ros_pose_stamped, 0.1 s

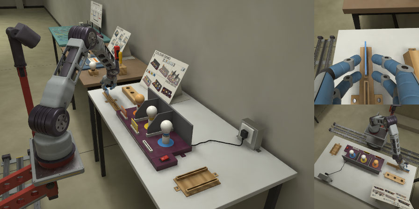R 720 591 85, 0 64 -76, 100 0 0, 18, tips 18 -17 147, 18 17 147, -18 17 147, -18 -18 147. Camera 277 -1055 807, 40 79 -46, 90 -44 2
pose: {position: {x: 0.7203, y: 0.5907, z: 0.0853}, orientation: {x: -0.664, y: -0.665, z: -0.243, w: 0.242}}
gripper: {position: 0.0184}
thumb: {thumb_x: 0.0181, thumb_y: -0.0173, thumb_z: 0.1468}
index: {index_x: 0.0184, index_y: 0.0171, index_z: 0.1469}
middle: {middle_x: -0.0184, middle_y: 0.0173, middle_z: 0.1469}
ring: {ring_x: -0.0184, ring_y: -0.0178, ring_z: 0.1467}

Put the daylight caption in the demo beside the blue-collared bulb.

pose: {position: {x: 0.7183, y: 0.6065, z: 0.0663}, orientation: {x: -0.664, y: -0.665, z: -0.244, w: 0.241}}
gripper: {position: 0.0186}
index: {index_x: 0.0184, index_y: 0.0170, index_z: 0.1469}
middle: {middle_x: -0.0184, middle_y: 0.0172, middle_z: 0.1470}
ring: {ring_x: -0.0184, ring_y: -0.0177, ring_z: 0.1468}
